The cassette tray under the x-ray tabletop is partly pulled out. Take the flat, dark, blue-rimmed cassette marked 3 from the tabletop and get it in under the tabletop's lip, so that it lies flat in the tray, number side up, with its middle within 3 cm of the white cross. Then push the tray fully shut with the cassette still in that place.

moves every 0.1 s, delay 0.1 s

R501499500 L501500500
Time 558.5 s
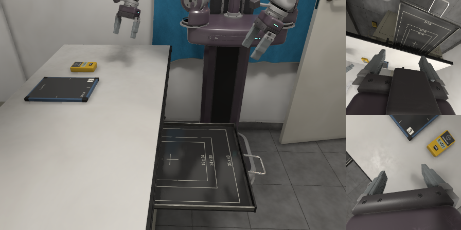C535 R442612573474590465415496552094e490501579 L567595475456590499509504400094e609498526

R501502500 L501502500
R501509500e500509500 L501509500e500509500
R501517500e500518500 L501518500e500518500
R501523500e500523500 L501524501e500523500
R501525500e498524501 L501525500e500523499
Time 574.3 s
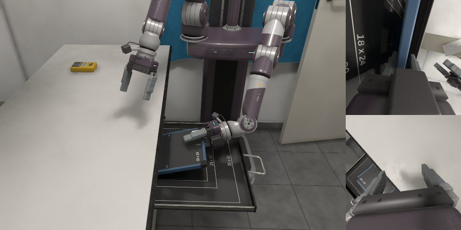C535 R468626456471586458418500557094e507528525 L512670443405525483475403500035e591609499

L502499501500500500516
L501499500501499496500
L500499499502499492514
L498500499504500488500
L498501499505500485510
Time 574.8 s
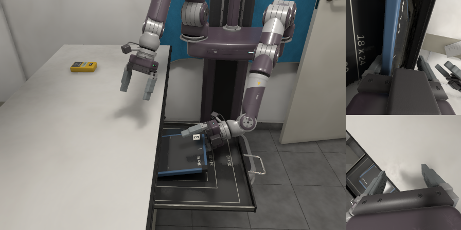C535 R468626456471586458418500557094e507528525 L512670443406530483470405499083e590607499

L502501499505499485500
L507501499504499485500
L515502499504500486500
L522501499503500486500
L525502500503500486500
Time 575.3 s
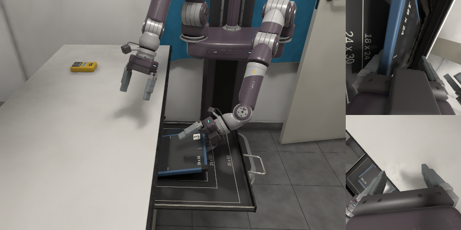C535 R468626456471586458418500557094e507528525 L514672442417553485448415491094e587595496

L524502500502500486500
L521504500502500486500
L518503499502500486500
L517498500502500489500
L517494500502500493500
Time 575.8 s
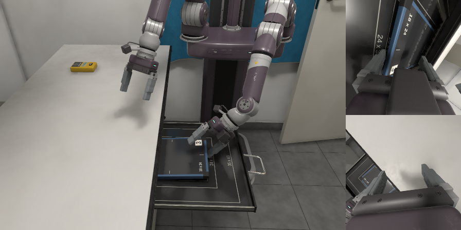C535 R468626456471586458418500557094e507528525 L525674441433573488428432488093e588584493

L515493501
L510495501
L505497501
hold
hold
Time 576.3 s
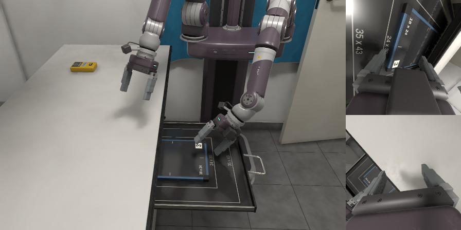C535 R468626456471586458418500557094e507528525 L531672441436576489425435487093e589580492

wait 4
L501499502
hold
L501499501
hold
R502499501500500500497
R508499500 L505495501
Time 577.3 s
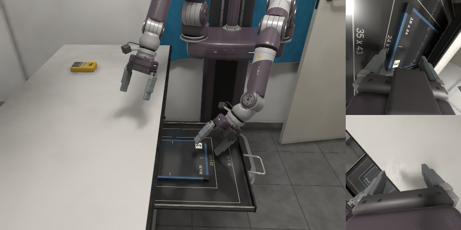C535 R468626456471586458418500557094e507528525 L531672441436576489425435487093e589580492

R517500498499499500491 L510489501
R532502495499498501500 L518480500
R545503493499498501490 L526474500500498500500
R553504492499498501500 L534472500500496500500
R555505492498497501490e514506503 L540473499500493500500e523470507
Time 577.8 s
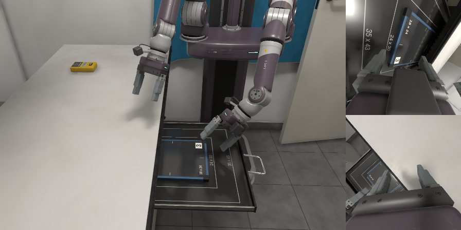C535 R480627454471585457416499555072e513531527 L537666441436576488425435486093e593572493

R556506491498497500500e511501498 L545474499500490500500e526471510
R557508490498497500491e513501495 L548474499500489500500e527470511
R555512491499497501500 L549475499501489499500e526471510
R553516491499497501492 L549474498501489499500
R551521491499497500500 L549474499501488500500
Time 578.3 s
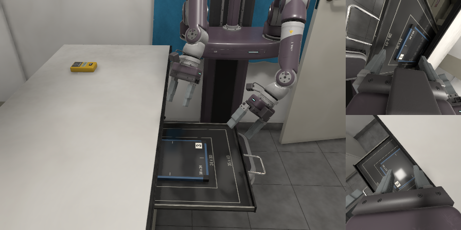C535 R508632449472583453414499551053e525535526 L560652440439576477428435474093e606556498

R549524491498497500492 L548474499500488500500
R548528491498496500500 L548475499500488499500
R547529491498496500492 L548474498500489499500
R547529491499497500500 L548474498501489500500
R547529491499497500492 L549475499501489500500
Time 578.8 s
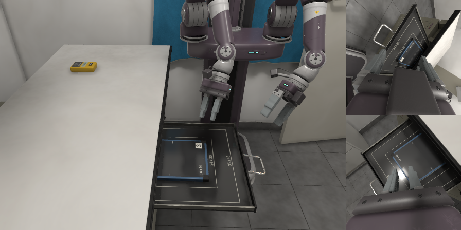C535 R534645444473582449411499546029e537548520 L585639439446576465435435459093e619543505

R547529491498497500500 L549475499500488500500
R548529490498496500493 L549474499500488499500
R547529491498496500500 L548474499500488499500
R547530491498497500494 L547475498500489500500
R547529490498497500500 L542477498500490500500
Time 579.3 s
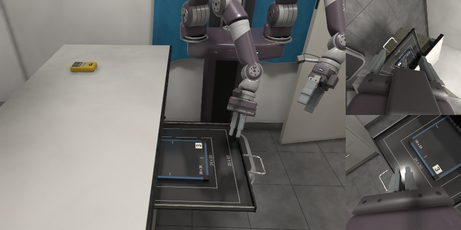C535 R559660439474580446409499542014e552564513 L611626438454576455445435447093e629533512

R547529490499497500494 L536481499501491500500
R547529491499497500500 L525486500501494499500
R547529493499497500500 L515491500500496499500
R544530495499498499500 L507495501
R540530497
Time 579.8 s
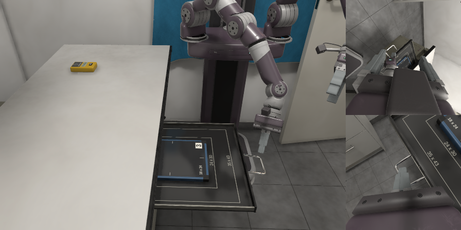C535 R584675435476579444408498538000e567584509 L627618437460577450453436440093e635528516

R526531499
R511532500
R501526500
R497518500
R497509500
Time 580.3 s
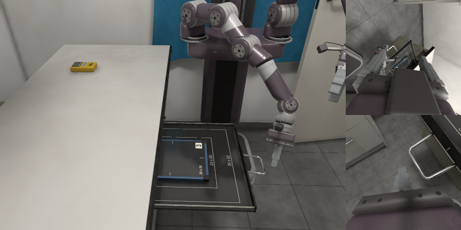C535 R596691434476579443407499538000e573604509 L628618437461577449453436439093e635527517

hold
hold
hold
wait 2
R498499500 L497499500
hold
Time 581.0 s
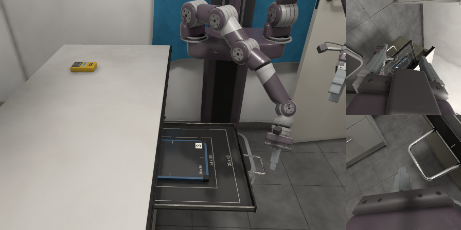C535 R595693434477579443407500537000e572607509 L628618437461577449453436439093e635528517

hold
hold
R496499501
R492499501
R486499502
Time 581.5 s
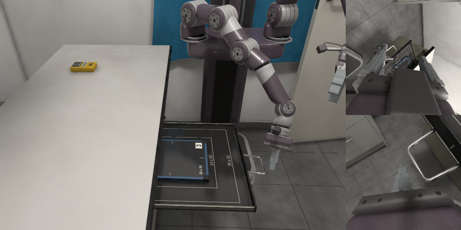C535 R594694434477579443407500537000e572607509 L627618437461577449453436439093e635528517

R481499502
R475498502499502501500
R468498502498505502500
R458498503497510503500e485500501
R453498504496513503500 L498498502
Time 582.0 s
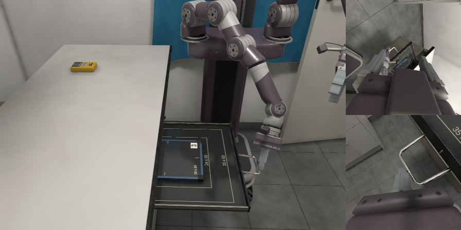C535 R583694434474578443409499541000e567603509 L628618437461577449453436439093e635528517

R448498504496515504500
R447499505496515504500
R447499505496515505500e487498493
R447499506496515505500
R447498506496515504500
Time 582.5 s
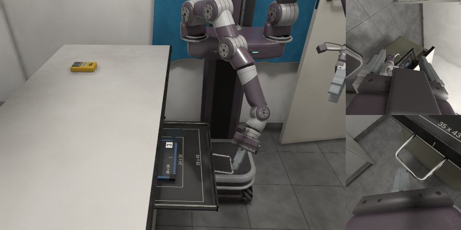C535 R557694434456571446421498562000e559603508 L627618437461577449453436439093e635527516

R447498506496515504500
R447498506496515504500
R446498506496515505500
R446498507496514505500
R448498507496514504500
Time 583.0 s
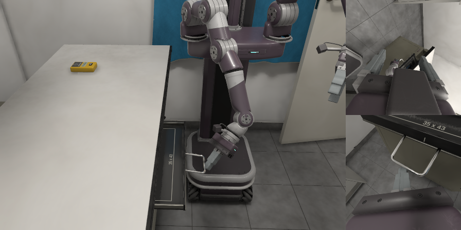C535 R529694435438564456441498581000e548605504 L627618437461577449453436439093e635527516

R449498507496512504500
R449498506497509503500e478502492
R451498506499506502500
R454498506
R463498505
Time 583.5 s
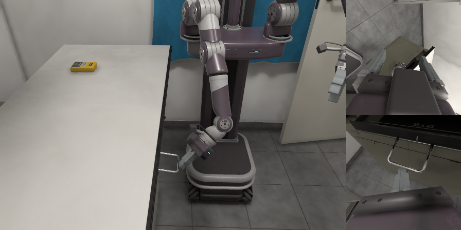C535 R506694436430561462452500588000e539605502 L627618437461577449453436439093e635527516

R470498504
R478498503
R482498503
R487497502
R492498501
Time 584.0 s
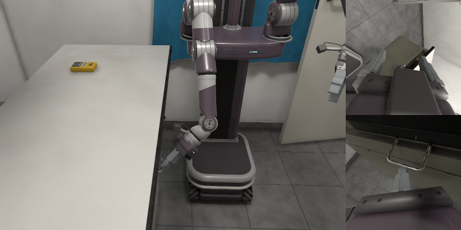C535 R493694437430560462452500588000e531604502 L627618437461577449453436439093e635527516

R495499501
L499499501
hold
R497499501
R498499500 L499499501
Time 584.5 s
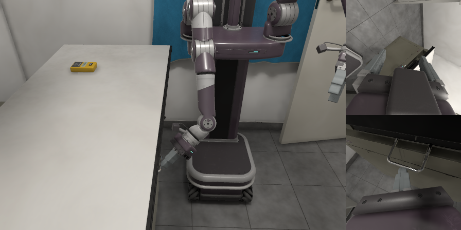C535 R493694437430560462452499588000e530604502 L627618437461577449453436439093e635527516

R503498500
R511496500499500500510
R523491500
R532485499500500500538
R535477498 L500499501
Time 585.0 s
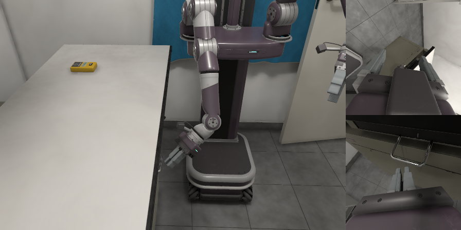C535 R501690437430560462452500588038e535601502 L627618437461577449453436439093e635527516

R536472499500500500530
R536469499
R535469499500500500521
R532472499
R525477500500501500506
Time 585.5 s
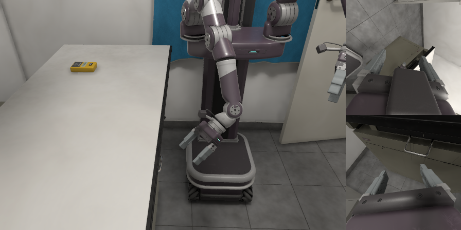C535 R519676437430560461452500588088e546589502 L627618437461577449453436439093e635527516

R517484499
R510490500
R505495501
hold
hold
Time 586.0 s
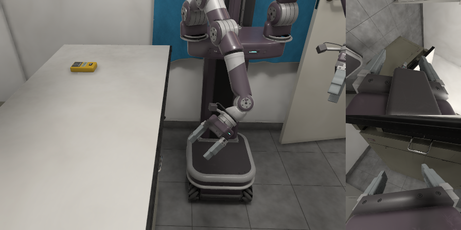C535 R525671437430560462453500588094e549586503 L627618437461577449453436439093e635527516

hold
hold
hold
hold
hold
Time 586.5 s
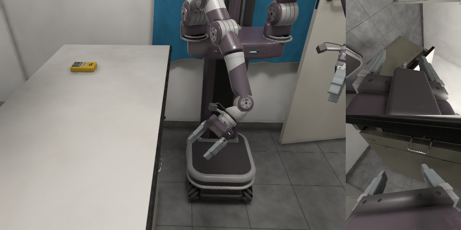C535 R525671437430560462453500588094e549586503 L627618437461577449453436439093e635527516

hold
hold
hold
hold
hold
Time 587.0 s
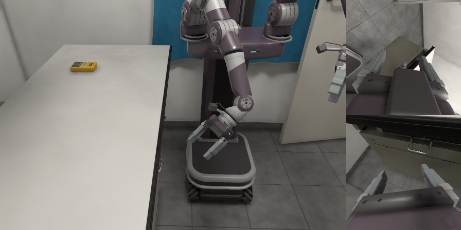C535 R525671437430560462453500588094e549586503 L627618437461577449453436439093e635527516

done
